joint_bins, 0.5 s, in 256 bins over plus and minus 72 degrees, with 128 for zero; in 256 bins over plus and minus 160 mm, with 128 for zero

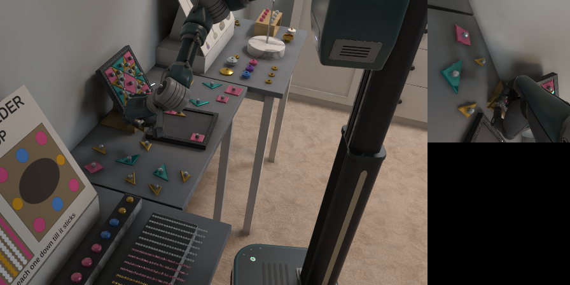R joints 66 16 -111 84 25 -90 85, 541 -64 861, -1 -51 -86, 100 -9 4, 2, tips 18 34 106, 19 57 108, 7 44 67, -10 42 59, -21 41 54. Torso joints 827. Base. Camera 333 1042 1640, -1 -80 -60, -100 -5 8

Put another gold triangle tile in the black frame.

123 154 127 154 128 112 151 1 128 129 128 128 128 128 128 129 126 127 129 126 128 129 127 128 128 128 128
